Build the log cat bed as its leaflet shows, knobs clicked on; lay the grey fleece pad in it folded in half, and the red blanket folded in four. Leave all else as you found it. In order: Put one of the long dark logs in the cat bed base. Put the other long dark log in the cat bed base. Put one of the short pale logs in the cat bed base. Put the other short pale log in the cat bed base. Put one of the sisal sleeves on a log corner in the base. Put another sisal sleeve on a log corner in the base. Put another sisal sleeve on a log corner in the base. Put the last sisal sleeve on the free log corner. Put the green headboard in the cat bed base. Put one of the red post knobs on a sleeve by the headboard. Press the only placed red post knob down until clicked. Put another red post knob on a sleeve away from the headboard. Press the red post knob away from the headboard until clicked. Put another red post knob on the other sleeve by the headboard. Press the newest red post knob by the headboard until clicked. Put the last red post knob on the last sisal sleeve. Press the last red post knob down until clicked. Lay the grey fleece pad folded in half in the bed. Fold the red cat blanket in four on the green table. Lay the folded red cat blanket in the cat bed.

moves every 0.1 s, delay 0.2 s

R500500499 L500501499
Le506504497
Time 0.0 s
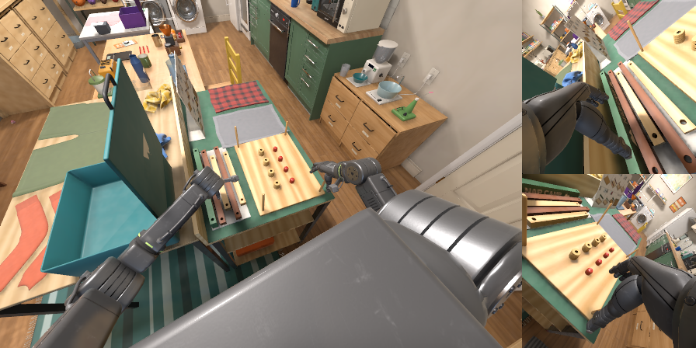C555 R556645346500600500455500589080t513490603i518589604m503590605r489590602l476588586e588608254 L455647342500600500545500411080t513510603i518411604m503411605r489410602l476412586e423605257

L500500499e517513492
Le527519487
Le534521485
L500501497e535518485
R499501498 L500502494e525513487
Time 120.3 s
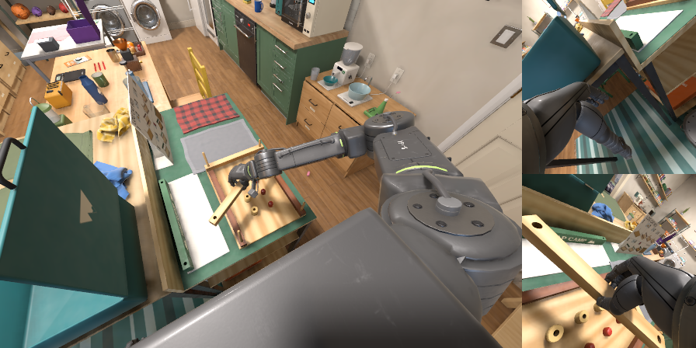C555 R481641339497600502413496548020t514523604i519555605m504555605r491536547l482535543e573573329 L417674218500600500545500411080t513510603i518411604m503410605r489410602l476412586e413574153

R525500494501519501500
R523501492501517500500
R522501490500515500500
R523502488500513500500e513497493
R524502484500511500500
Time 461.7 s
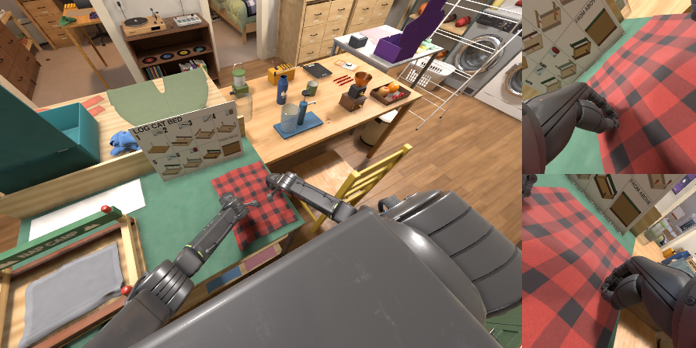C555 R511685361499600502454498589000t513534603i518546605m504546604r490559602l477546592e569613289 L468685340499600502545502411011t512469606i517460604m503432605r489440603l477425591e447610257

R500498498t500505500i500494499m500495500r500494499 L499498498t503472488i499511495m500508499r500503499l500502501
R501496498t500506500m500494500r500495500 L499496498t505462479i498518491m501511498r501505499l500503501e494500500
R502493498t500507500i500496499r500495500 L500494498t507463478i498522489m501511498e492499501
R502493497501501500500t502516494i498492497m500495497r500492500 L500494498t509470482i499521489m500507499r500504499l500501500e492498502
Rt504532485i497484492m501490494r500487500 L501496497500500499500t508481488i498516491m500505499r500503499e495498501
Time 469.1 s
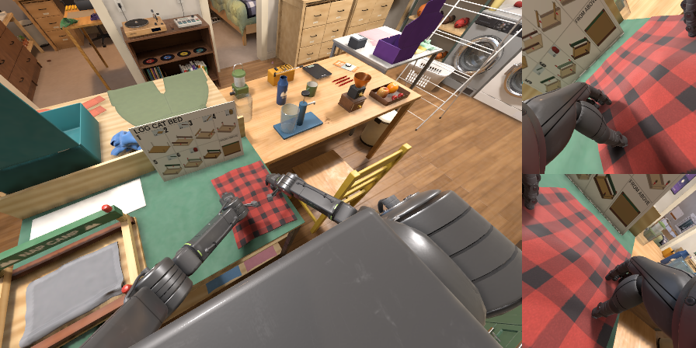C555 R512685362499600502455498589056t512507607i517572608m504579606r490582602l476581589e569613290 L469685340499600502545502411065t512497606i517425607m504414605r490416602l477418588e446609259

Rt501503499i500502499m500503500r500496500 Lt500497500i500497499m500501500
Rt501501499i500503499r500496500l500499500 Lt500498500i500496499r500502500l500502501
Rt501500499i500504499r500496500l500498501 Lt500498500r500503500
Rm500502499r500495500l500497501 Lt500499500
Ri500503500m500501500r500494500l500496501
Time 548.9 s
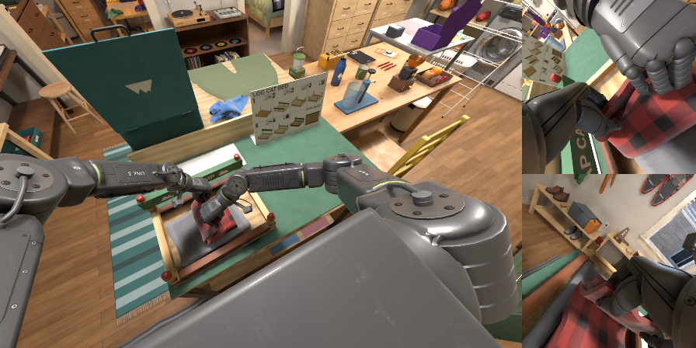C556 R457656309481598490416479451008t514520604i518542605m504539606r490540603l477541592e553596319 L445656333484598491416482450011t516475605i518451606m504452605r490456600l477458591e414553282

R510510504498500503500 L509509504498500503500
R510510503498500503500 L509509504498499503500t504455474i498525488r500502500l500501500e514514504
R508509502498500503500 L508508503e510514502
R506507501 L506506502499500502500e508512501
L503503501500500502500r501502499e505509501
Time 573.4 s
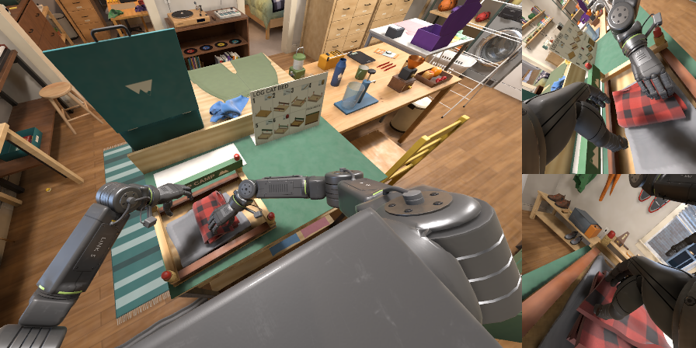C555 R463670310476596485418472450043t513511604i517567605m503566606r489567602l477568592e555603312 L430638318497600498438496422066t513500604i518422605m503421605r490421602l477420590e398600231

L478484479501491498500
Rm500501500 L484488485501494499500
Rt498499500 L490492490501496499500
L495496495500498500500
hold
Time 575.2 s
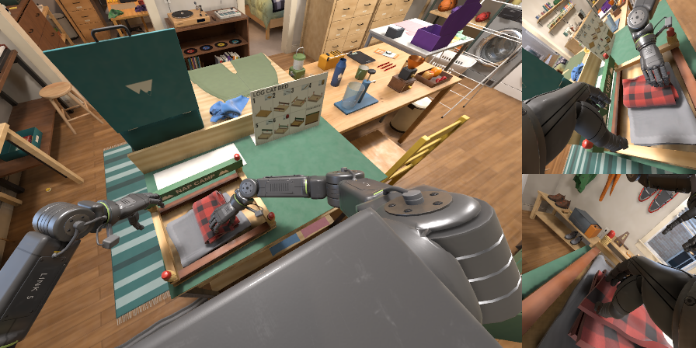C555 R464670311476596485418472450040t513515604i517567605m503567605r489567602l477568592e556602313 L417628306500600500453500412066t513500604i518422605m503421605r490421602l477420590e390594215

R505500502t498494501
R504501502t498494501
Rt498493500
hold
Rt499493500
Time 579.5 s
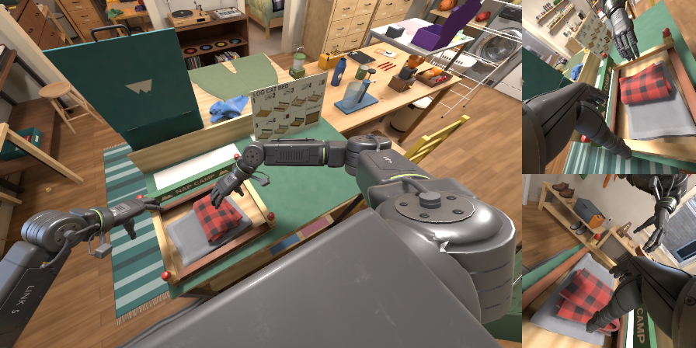C556 R473640325490599494414488450080t513490603i517588604m503589605r489589602l476587586e566584325 L415628301500600501453500412080t512511603i518411604m503410605r489410602l477415587e389592209

R553485498500517499500 L487498462
R557489496500519499500 L485498459
R558491496500519499500 L484498456
R558492496500519498500 L484498456500500499500
R558492496500519498500 L484499456
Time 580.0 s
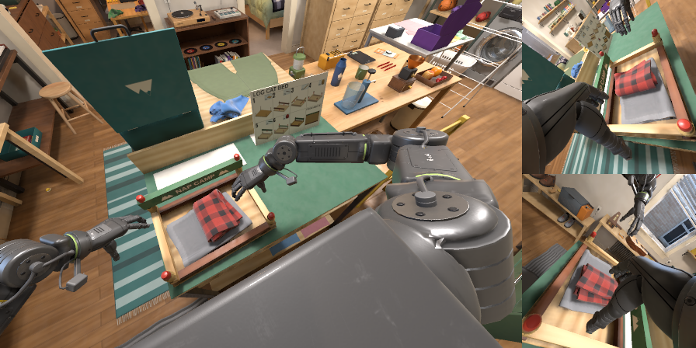C555 R493633326490599497405489469080t513489603i517589604m503590605r489590602l476588586e586574319 L409627286500600501453501412080t512511603i518411604m503410605r489410602l476412586e384582195

R558492496500519498500 L485498457
R558492496500519499500 L486498459e485398506
R557492497500519499500 L488498463
R553493497500518499500 L487498468
R548494498500516498500 L487498471500499501500
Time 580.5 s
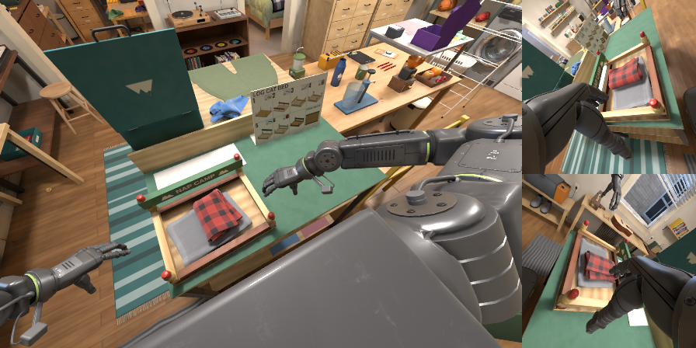C555 R518629324491600500400491497080t513489603i517589604m503590605r489590602l476588586e605556307 L402627269501600501452502412080t512511603i518411604m503410605r489410602l476412586e378549186

R540494497500513499500 L488498475
R533495497500511499500 L491498478
R524496497500508499500 L494499484
R517498499500505499500 L497499489
R510499499
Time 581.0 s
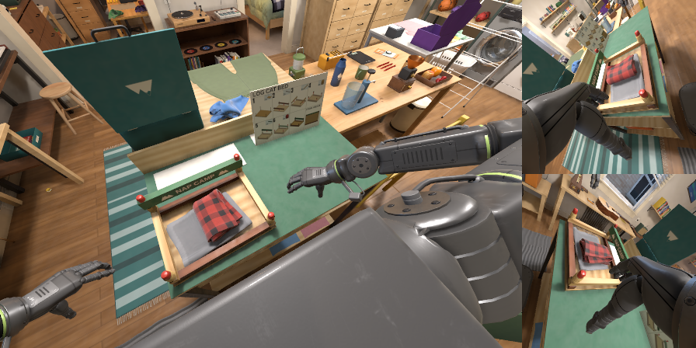C555 R536627323492600502402492519080t513489603i517589604m503590605r489590602l476588586e612538295 L397626258500600501453501412080t512511603i518411604m503410605r489410602l476412586e379531186

R505499500500501500500
L500500499
hold
hold
hold
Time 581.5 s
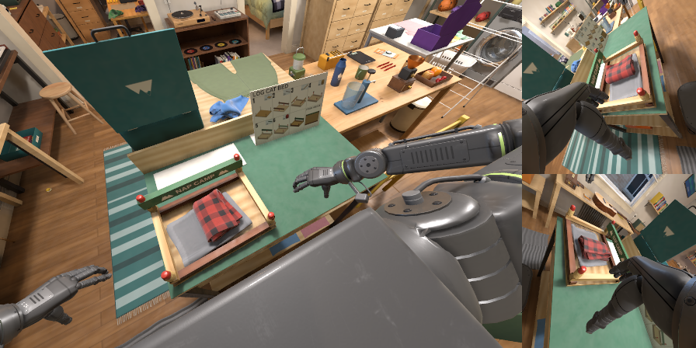C555 R539626323493600502403493522080t513489603i517589604m503590605r489590602l476588586e613534292 L397626256500600501453501412080t512511603i518411604m503410605r489410602l476412586e380530184

hold
hold
hold
hold
hold
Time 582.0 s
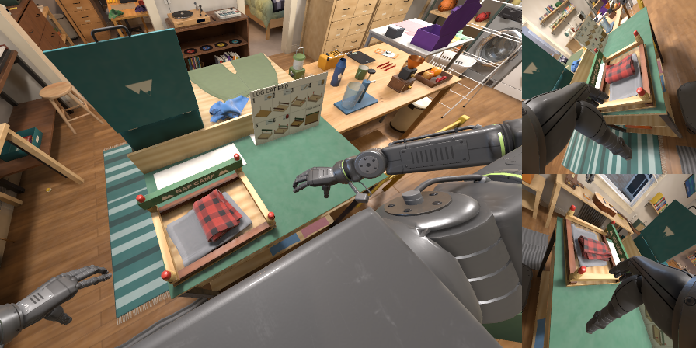C555 R539626323493600502403493522080t513489603i517589604m503590605r489590602l476588586e613534293 L397626256500600501453501412080t512511603i518411604m503410605r489410602l476412586e380530184

hold
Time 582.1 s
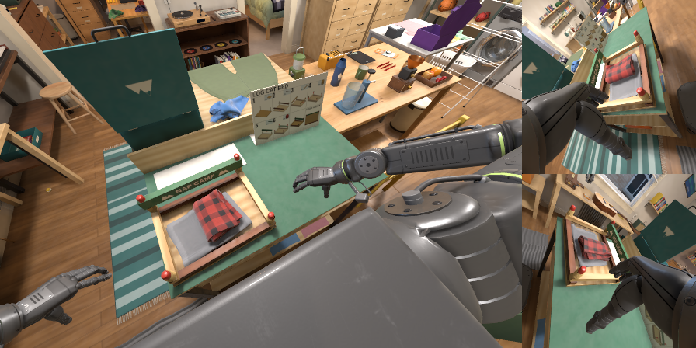C555 R539626323493600502403493522080t513489603i517589604m503590605r489590602l476588586e613534293 L397626256500600501453501412080t512511603i518411604m503410605r489410602l476412586e380530184

hold
hold
hold
hold
hold
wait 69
done
